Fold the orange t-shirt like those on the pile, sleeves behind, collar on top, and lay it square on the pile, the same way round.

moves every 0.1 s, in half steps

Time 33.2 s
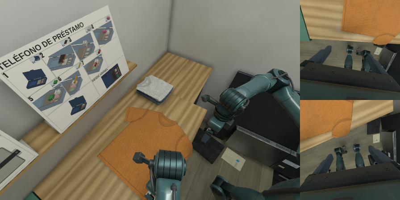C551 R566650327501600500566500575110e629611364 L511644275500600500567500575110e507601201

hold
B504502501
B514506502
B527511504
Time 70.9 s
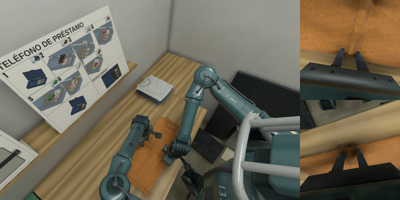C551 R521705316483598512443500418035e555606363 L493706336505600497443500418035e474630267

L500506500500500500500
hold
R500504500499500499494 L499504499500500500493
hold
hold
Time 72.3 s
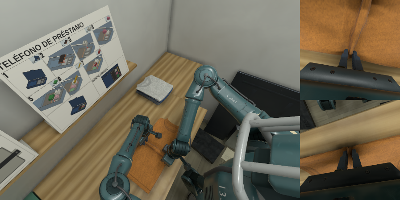C551 R521705316483598512443500418015e555606363 L493706336504600498443501418014e474630267

R500504500500500500493 L500506497497500500493
R500504500500498500493 L499504499497500500493
L499506499500500500500
R501504501499500499500
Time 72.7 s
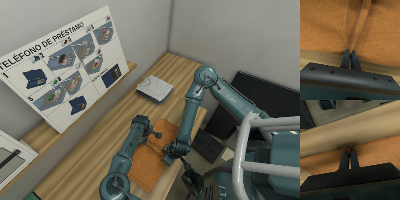C551 R521705316483598512443500418007e555606363 L493706336504600497443500418007e474630267

hold
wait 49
R500502500 L500502500
R501498501 L500498500
R503492503 L501492501
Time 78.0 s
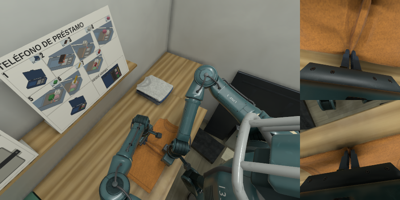C551 R521705316483598512443500418007e555605364 L493706336504600497443500418007e474630267

R503484503 L503482503
R505476507e513476501 L504474504
R506472508 L506470508
R508472509 L508468509
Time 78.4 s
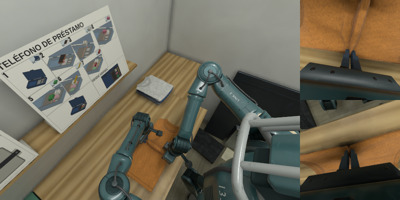C551 R522700317483598512443500418007e558601364 L494700337504600497443500418007e474628267

R508470512 L509468511
R511466515 L511466515e512476513
R514464518 L512464519
R515462522 L515462522
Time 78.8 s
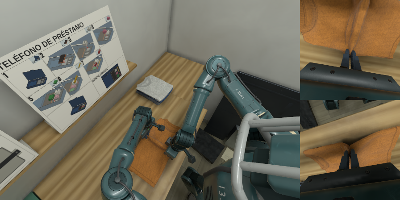C551 R524693321483598511443500418007e565596367 L496693340504600497443500418007e477623270

R518460524 L518460524
R519460527e549468511 L520460526
R520460529e552472511 L521458530
R520458529 L521458527
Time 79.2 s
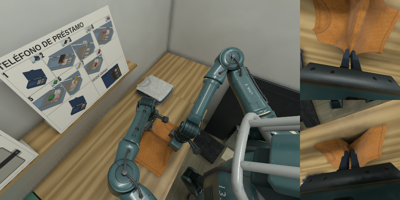C551 R528684327483598511443499418007e577590371 L501684346504600497443500418007e482619275

R520458526 L520458526
R518458524 L517458526
R517458523 L518458524
R517458523 L518458524
